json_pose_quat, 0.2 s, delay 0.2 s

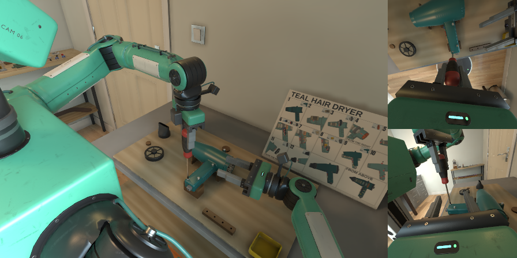R 471 -176 176, -17 99 0, 99 17 -1, 56. L 427 -63 242, -1 -1 -100, -40 -91 1, 29. Base. Camera 39 -394 651, 64 51 -58, 63 -77 2
{"right": {"position": [0.471, -0.176, 0.176], "rotation": [0.544, -0.457, -0.539, -0.453], "gripper": 0.056}, "left": {"position": [0.427, -0.063, 0.242], "rotation": [0.005, 0.979, -0.206, -0.002], "gripper": 0.029}, "base": [0.000, 0.000, 0.000]}

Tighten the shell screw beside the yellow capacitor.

{"right": {"rotation": [0.544, -0.456, -0.539, -0.453]}, "left": {"position": [0.427, -0.063, 0.251], "rotation": [0.005, 0.982, -0.189, -0.002], "gripper": 0.000}}
